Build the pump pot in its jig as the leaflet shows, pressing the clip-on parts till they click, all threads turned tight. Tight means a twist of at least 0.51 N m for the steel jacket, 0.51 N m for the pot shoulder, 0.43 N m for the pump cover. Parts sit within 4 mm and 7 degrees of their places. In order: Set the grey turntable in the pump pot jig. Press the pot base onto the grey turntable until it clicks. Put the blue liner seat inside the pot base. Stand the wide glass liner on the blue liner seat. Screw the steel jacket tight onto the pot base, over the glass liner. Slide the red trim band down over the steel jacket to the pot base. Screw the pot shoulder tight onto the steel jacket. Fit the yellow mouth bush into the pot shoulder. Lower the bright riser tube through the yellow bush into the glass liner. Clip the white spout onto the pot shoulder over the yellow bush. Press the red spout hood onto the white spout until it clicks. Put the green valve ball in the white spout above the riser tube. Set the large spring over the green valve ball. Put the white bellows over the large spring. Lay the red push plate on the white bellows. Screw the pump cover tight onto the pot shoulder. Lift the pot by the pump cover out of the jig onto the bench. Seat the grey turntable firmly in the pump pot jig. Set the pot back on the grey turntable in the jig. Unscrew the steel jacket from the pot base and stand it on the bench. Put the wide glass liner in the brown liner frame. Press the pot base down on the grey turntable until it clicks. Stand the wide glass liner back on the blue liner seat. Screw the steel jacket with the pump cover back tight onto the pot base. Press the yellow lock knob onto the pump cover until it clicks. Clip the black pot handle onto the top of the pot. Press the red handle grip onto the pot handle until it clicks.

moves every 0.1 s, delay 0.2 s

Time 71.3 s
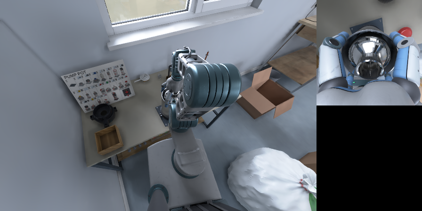C557 R525643358500600500578500438145t500419659i582500658m500583659r419500659e528548293

R501502501500511500500
hold
hold
R500500500500500500500
hold
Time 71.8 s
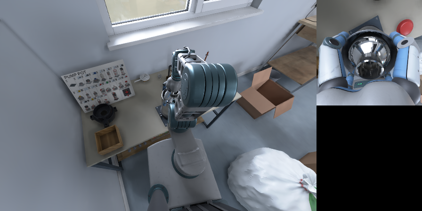C557 R525643358500600500570500429145t500419659i582500658m500583659r419500659e527548293

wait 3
R500500501500501500500t500513502i478501503m500478503r522501503
R501501500500502500500t500500501i501500500m500501500r501500500
R501501500501503500500t500498500i502500500m500502500r498500500
Rt500496500i504500500m500504500r496500500
Rt500493500i507500500m500506500r493500500
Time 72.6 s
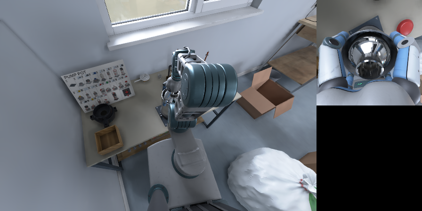C557 R525643358500600500570500428150t500416659i584500658m500585658r417500658e527548292

Rt500492500i508500500m500507500r492500500
Rt500492499m500506500r492500499
Rt500497499i502500499m500502499r497500499
R500493500t500500499
R500480500m500499500r501500500
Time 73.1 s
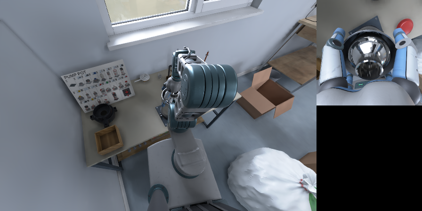C557 R525643358500600500569500427160t500406658i593500658m500594658r407500658e527548292

R500470500t500501500
R500464500
R500466500
R500473500
R500484500
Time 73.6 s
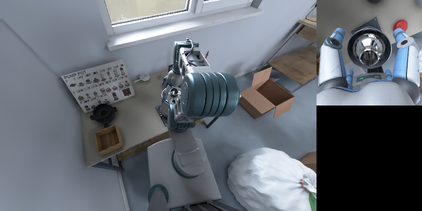C557 R525628358500600501568501427160t500407657i592500657m500593658r407500657e527549287

R500493500
hold
hold
hold
B500500497
B498500486
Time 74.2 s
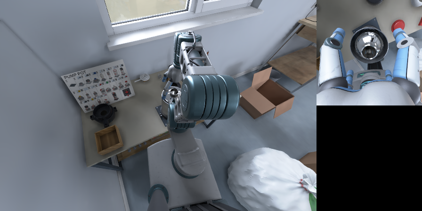C557 R525623358500600500568500427160t500408658i592500657m500593658r407500657e526549286

B496500471
R501500500 B494500456
B493500445
B491500437
R501500500 B490501432
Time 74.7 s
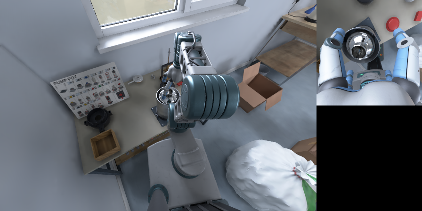C557 R525623358500600500569500427160t500408658i592500657m500593658r407500657e527549286

B490501429
B491501430
B492501435
B492501443
B493500454
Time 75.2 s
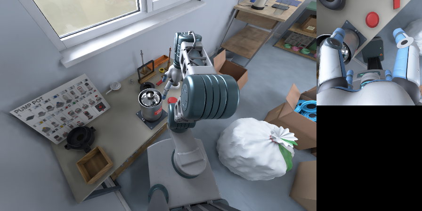C557 R526624358500600500568500427160t500408658i592500657m500593658r407500657e526549286

B495500467
R499500500 B498500481
B499500491
R499500500 B500500486
B500500468
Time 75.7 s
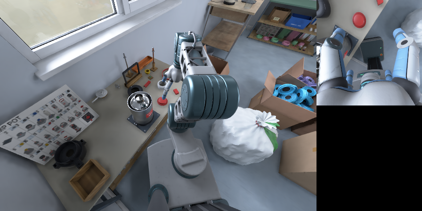C557 R526624358500600500568500427160t500408658i592500657m500593658r407500657e526549286

B500500451
R501500501 B500500442
R501500500 B500500441
B500500447
B500500460
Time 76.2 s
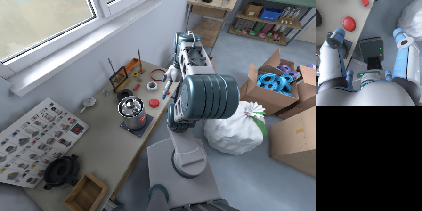C557 R526624358500600500569500427160t500408658i592500657m500593658r407500657e527549286

B500500478
R499500500 B504500494
R498500500 B516500502
B532500502
B545500501
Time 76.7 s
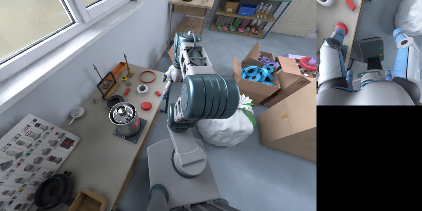C557 R525623359500600501568501427160t500408658i592500657m500593658r407500657e526549288

B550500500
B548500500
B540500500
R501499499 B527500500
hold
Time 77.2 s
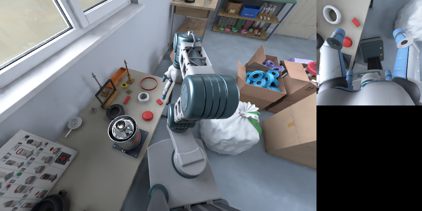C557 R525624358500600500568500427160t500408658i592500657m500593658r407500657e526549286

hold
hold
hold
hold
hold
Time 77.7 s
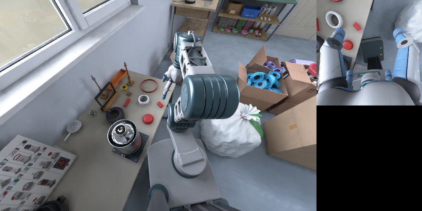C557 R525624358500600500568500427160t500408658i592500657m500593658r407500657e526549286

R493507509500499500500t500499500i502500500m500501500r499500500
R486515521500498500500
R480522531500494500500
R476526535500490500500
R473528538501487500500
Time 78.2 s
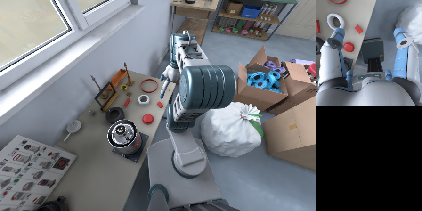C557 R520629366500600500571500430160t500407657i594500657m500594658r406500657e526547296

R472529541501486500500
R472530541501485501500
R473530540501485501500
R473530540502485501500
R472530540502485500500
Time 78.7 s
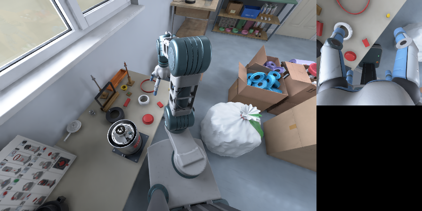C557 R506645387500600499587499450160t500407657i594500657m500594658r406500657e519548324

R473530540501485500500
R473530540501485501500
R473531540502486501500
R473532540502486501500
R474532539501486500500
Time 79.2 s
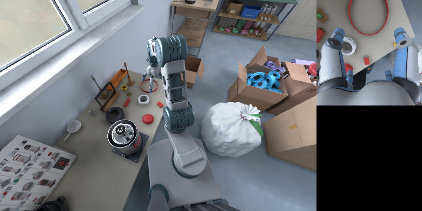C557 R491661408500600499597499476160t500407657i594500657m500594658r406500657e510562348

R476532537501486500500
R479529532501490501500
R483526525501494501500
R489523517502497501500
R494519510
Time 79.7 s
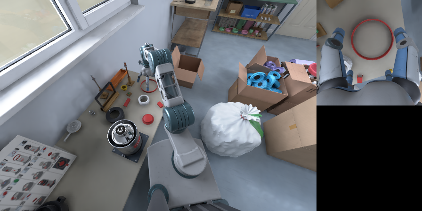C557 R479677426501600498600499496160t500407657i594500657m500594658r406500657e502585364

R498510505
R499503502
R500500500
hold
hold
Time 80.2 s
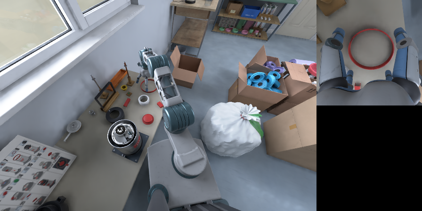C557 R478683429500600500600500497160t500407657i594500657m500594658r406500657e501591365

R505510500
R509519500
R508522501
R503517501
R500510500
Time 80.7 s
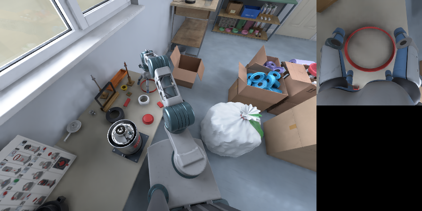C557 R480689428500600500600500497160t500407657i594500657m500594658r406500657e502593367

hold
hold
hold
Rt500506500i493500501m500494500r506500500
Rt500512500i487500501m500488500r512500500
Rt500512500i488500500r512500500
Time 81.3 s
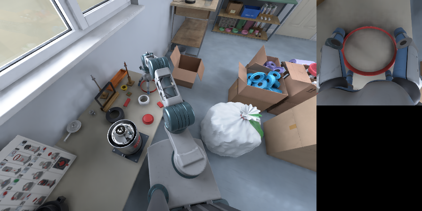C557 R480691429500600500600500497160t500408658i593500657m500593658r407500658e502595367

Rt500505500i498500500m500495500r502500500
Rt500502502i494500503m500495503r506500503
Rt500507503i487500505m500487505r514500505
Rt500510504i482500506m500483506r519500506
Rr518500505
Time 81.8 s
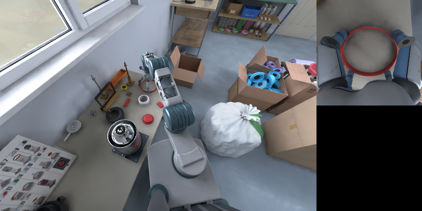C557 R480691429500600500600500497155t500413658i588500658m500587658r412500657e502595367

Ri483500504
Rr517500504
hold
R500499499
R499488495500499500500
R498475489500497500500
R495467477499489501500
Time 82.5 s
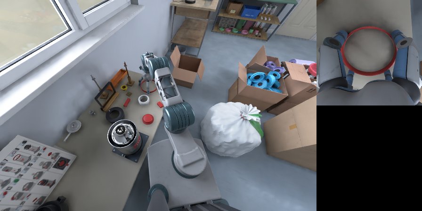C557 R480690428500600500600500497154t500414658i587500658m500587659r413500658e502592366

R493467465499479501500
R493469460499468501500
R493471459498460502500
R493474461498456503500
R493476462499455503500
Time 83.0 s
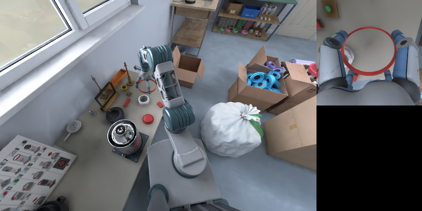C557 R477673411498600499591502541154t500414658i587500658m500587659r413500658e503571355

R493476462499454503500
R493476462499454503500e514480477
R493477462500454504500
R494477462500454504500
R492477462500454504500
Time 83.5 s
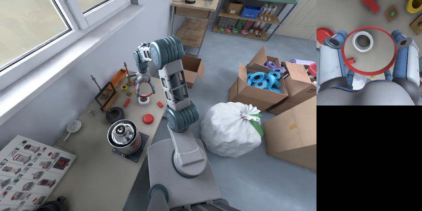C557 R473660390493600496529505596154t500414658i587500658m500587659r413500658e510557340

R492478462501454505500
R493478462501455506500
R493477461502455506500
R492477462503455506500
R493478462503455506500
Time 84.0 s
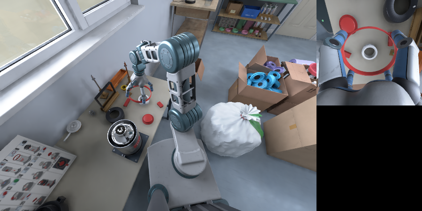C557 R469648369489599493447500585154t500414658i587500658m500587659r413500658e518550327

R493478462503455506500
R492478462503455506500
R493479461504455507500
R493480461504456507500
R493479461505456507500
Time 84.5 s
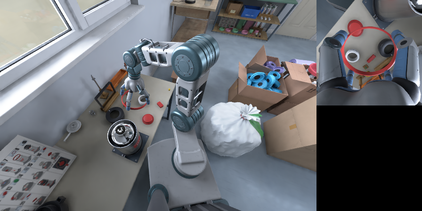C557 R465636349484598489402486516154t500414658i587500658m500587659r413500658e527546315

R492480461505456508500
R492481461505456509500
R492481461506456509500
R492482460507456509500
R492483458507457509500
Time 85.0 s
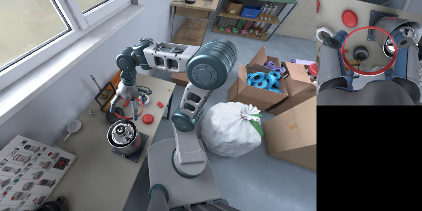C557 R460626327480597486426476437154t500414658i587500658m500587659r413500658e535546308

R492485455506460508500
R491489453505465507500
R492501457504476506500
R494513466502487504500
R497521482500495501500
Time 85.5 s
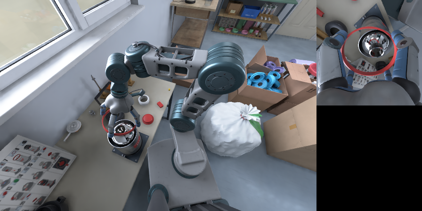C557 R456620304477596483486479403154t500414658i587500658m500587659r413500658e540547306

R498522495500499500500
R500514500
Rm500485503
R501500500
hold
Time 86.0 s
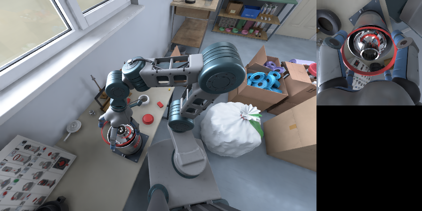C557 R455628299477596482490480403154t500414658i587500658m500587659r413500658e538547306

hold
R502500501
R505500502
R506500502
R504501501
R502503501
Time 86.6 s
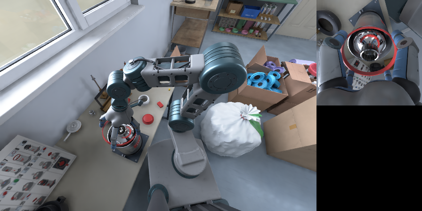C557 R456628299477596482490479403154t500414658i587500658m500587659r413500658e540547306

R501505501
R500505500
R500505500
R500505500
R500505500
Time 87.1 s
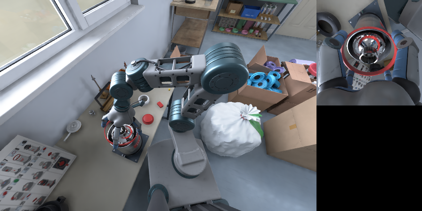C557 R457630300477596482490479403154t500414658i587500658m500587659r413500658e540547306

R500505500
R500505500
R500505500
R500505500
R500505500
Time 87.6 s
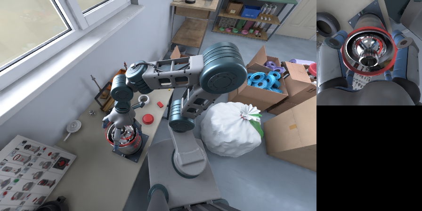C557 R457633300477596482490479403154t500414658i587500658m500587659r413500658e539547306

R500505500
R501505500
R501505500
R500504500
R500505500
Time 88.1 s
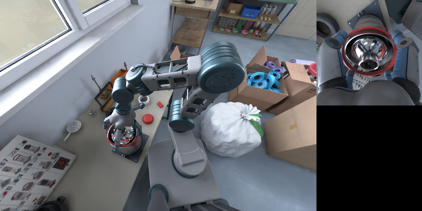C557 R457636300477596482490479403154t500414658i587500658m500587659r413500658e538547307

R500505500
R500504500
R500500500
hold
hold
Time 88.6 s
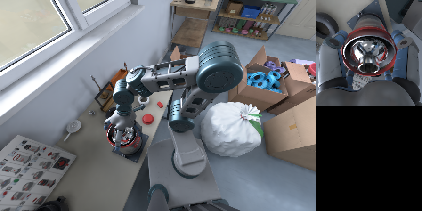C557 R457638300477596482491479403154t500414658i587500658m500587658r413500658e537547307

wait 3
Ri485500504m500486504r515500504
Rt500504501i493500502m500494502r507500502
Rt500499500i501500500m500501500r499500500
Rt500497500i503500500m500502500r497500500
Rt500496500i503500500m500503500r497500500
hold
Rt500497500i501500500m500502500r498500500
Ri502500500m500502500
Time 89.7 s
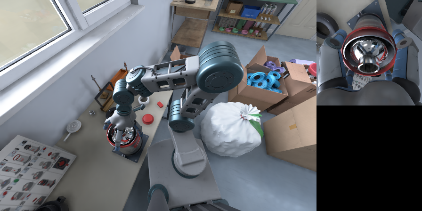C557 R457638300477596482490479403160t500410658i591500658m500590658r409500658e537547307

Rt500498500r498500500
hold
R500499500
R501496501m500501499
R502493502t500500499
R504487503
R505479504
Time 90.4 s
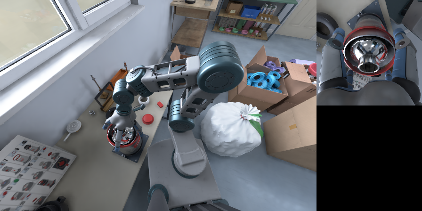C557 R457637300477596482490480403160t500407658i593500658m500593658r406500658e538547306

R506475505
R506476505
R504481504
R503487502
R502493501
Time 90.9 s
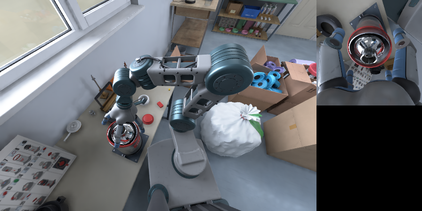C557 R460625302477596482490480403160t500407657i593500658m500594657r406500658e544548305

hold
hold
hold
Rt500510505i495500502m500494503r506500502
Rt500537511i478500508m500481508r523500508
Rt500571509i454500511m500456512r546500511
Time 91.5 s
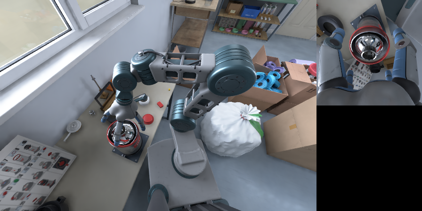C557 R460623303477596482490480403160t500407657i593500658m500594657r407500658e544548305

Rt500595491i442500508m500446509r558500508
Rt500590472i456500504m500449504r544500504
Rt500558473i476500500r524500500
Rt500526483
Rt500503498i496500499m500496499r503500499
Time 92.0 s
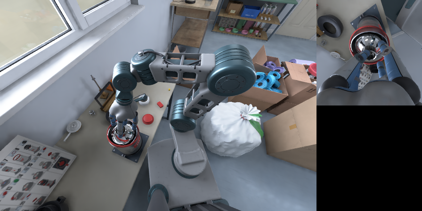C557 R460623303477596482490479403003t500515652i537500669m500537669r463500669e544548305

Rt500497501i492500492m500486490r509500492
Rt500487507i487500476m500484473r511500475
Rt500479510i487500460m500487459r510500460
Rt500483508i496500466m500493461r504500466
Ri502500475r499500479
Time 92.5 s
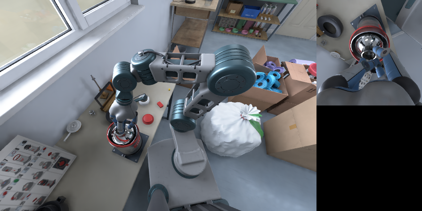C557 R460623303477596482490479403000t500518649i522500657m500528659r478500657e544548305

Rt500493502i503500489m500502491r499500489
Ri502500494m500500495r499500494
hold
R507501505498500502500t500499501
R516503513497500504500m500499499
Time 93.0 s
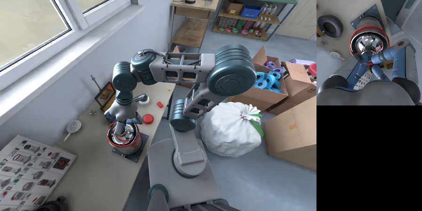C557 R460623303477596482490479403004t500500657i520500625m500522626r480500626e544548305

R523506519493500508500t500501500
R526509520490499513500
R526511520488500516500
R524513518487500516500
R521520517487500515500e498495520
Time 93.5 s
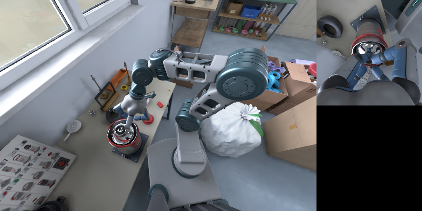C557 R470626310463589471495467406003t500500658i521500624m500521624r479500625e553547300

R519528516488500514500e496498536
R514536511492500510500e494504540
R506542504e492509535
R497540497e489511526
R492533493e485511518
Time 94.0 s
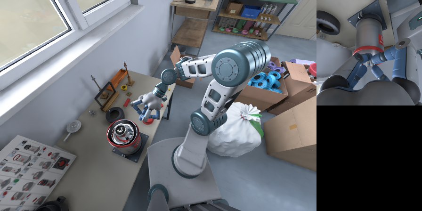C557 R479640317444570456505450414002t500500658i521500624m500521624r479500625e550548317

R489523491e487509509
R487512490501501500500e492506500
R491504492
R496501497
hold
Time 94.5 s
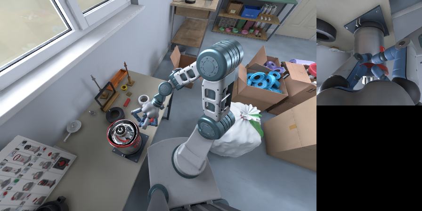C557 R474653313444570456505450414002t500500658i521500624m500521624r479500625e545552322

hold
R499499498
R497498498
hold
hold
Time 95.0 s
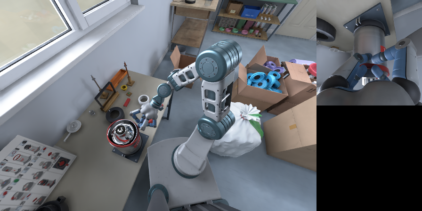C557 R473653312444571457504450413002t500500658i521500624m500521624r479500625e544552321

R500500500
hold
hold
R499499499
hold
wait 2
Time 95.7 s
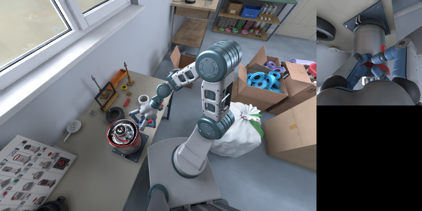C557 R472652312444571457504450413003t500500658i521500624m500521624r479500625e544552321

R500495500
R500490500t500501500
R500489500
R500491500
R500492500
R500493500
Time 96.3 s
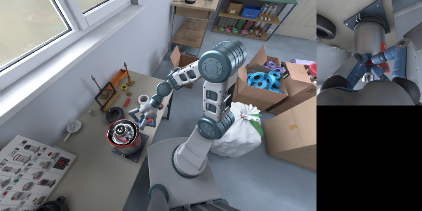C557 R472649312444571457504450413002t500500658i521500624m500521624r479500625e546551319

R500494500t500501499
R500495500
R500496500
R500497500t500499500
hold
